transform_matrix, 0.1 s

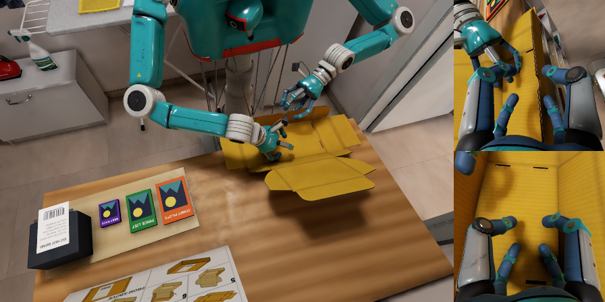R 451 -12 27, 4 70 -71, 70 -53 -48, 46, tips 0 -31 123, 32 0 123, 0 29 122, -27 0 122. L 355 50 77, 27 -77 -57, -94 -33 0, 50, tips 0 32 123, 32 0 123, 0 -32 123, -39 0 124. Base. Camera 781 -302 708, -47 14 -87, 30 95 -1
right matrix: 0.716 0.697 0.039 0.451 0.476 -0.528 0.703 -0.012 0.511 -0.485 -0.710 0.027; gripper: 0.046; thumb: 0.000 -0.031 0.123; index: 0.032 0.000 0.123; middle: 0.000 0.029 0.122; ring: -0.027 0.000 0.122
left matrix: 0.188 -0.945 0.269 0.355 -0.542 -0.328 -0.774 0.050 0.819 0.000 -0.573 0.077; gripper: 0.050; thumb: 0.000 0.032 0.123; index: 0.032 0.000 0.123; middle: 0.000 -0.032 0.123; ring: -0.039 0.000 0.124
base: 0.000 0.000 0.000

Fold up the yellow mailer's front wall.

right matrix: 0.723 0.691 0.024 0.449 0.480 -0.527 0.701 -0.014 0.497 -0.496 -0.712 0.014; gripper: 0.063; middle: 0.000 0.046 0.126; ring: -0.049 0.000 0.125
left matrix: 0.177 -0.958 0.225 0.382 -0.612 -0.286 -0.737 0.045 0.771 -0.007 -0.637 0.072; ring: -0.024 0.000 0.121
